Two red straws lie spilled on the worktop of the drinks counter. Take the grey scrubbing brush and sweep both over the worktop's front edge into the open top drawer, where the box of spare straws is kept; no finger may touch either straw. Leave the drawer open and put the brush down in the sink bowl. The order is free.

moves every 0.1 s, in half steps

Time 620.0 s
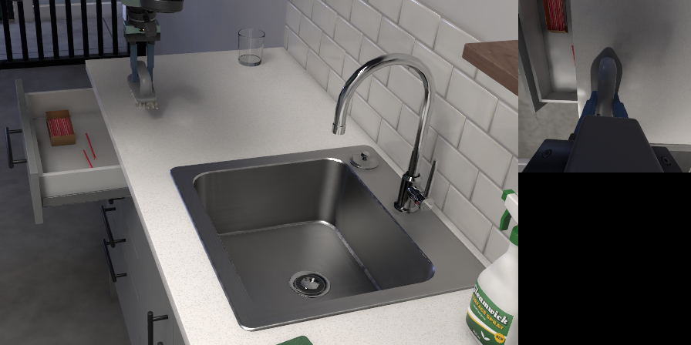C531 R439688659499600501596500528025e458606585

R588498433e464484426
R586498431e463486435
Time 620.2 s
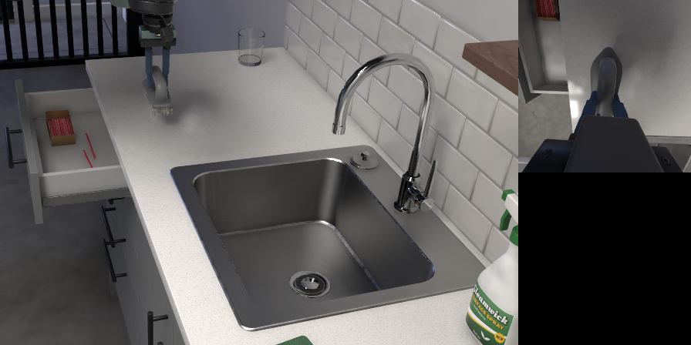C531 R451687650499600501596500528025e454605576

R583498427e461490437
R579496422e460494443
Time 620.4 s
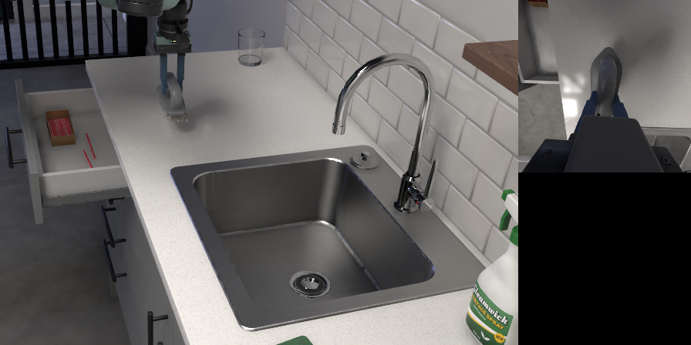C531 R460687642500600501596500528025e450604569

R575496420e463492454
R572498417
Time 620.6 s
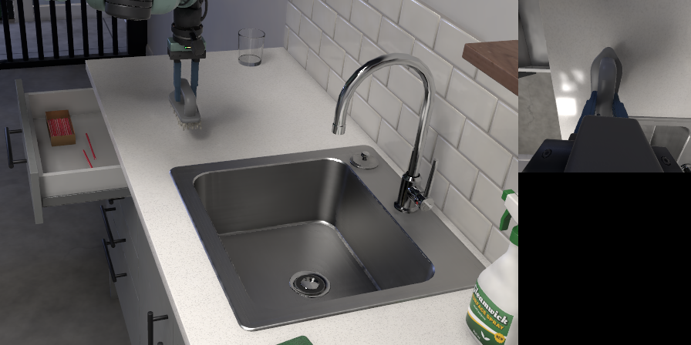C531 R467687635500600501596500528025e445603564

R568498415
R564498413
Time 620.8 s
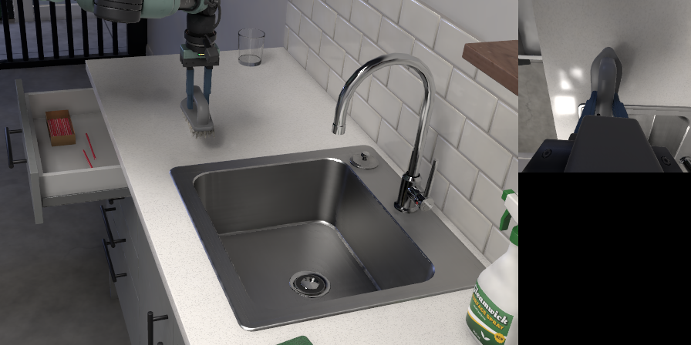C531 R477687624500600501596500528025e442604559

R560498410e471496473
R557498406e476496479
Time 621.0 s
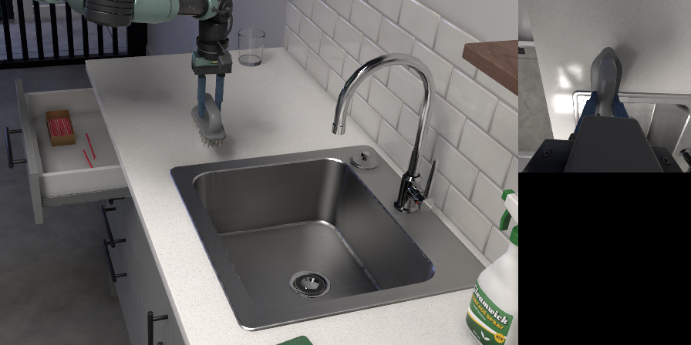C531 R482687616500600501596500528025e438604556

R555498403e476502479
R551498403e478506481
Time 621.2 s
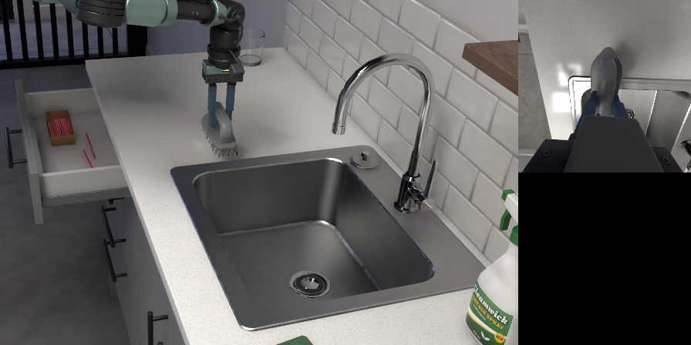C531 R490687603500600501596500528025e436604554

R545498400e480506484
R543502400e487512489
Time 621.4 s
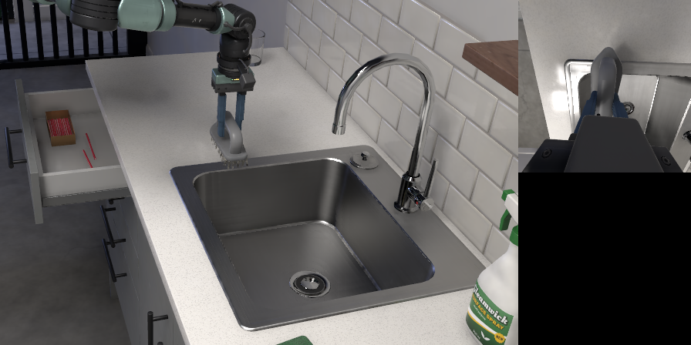C531 R495687592500600501596500528025e434605552

R541514402e493516493
R538532408e498524498
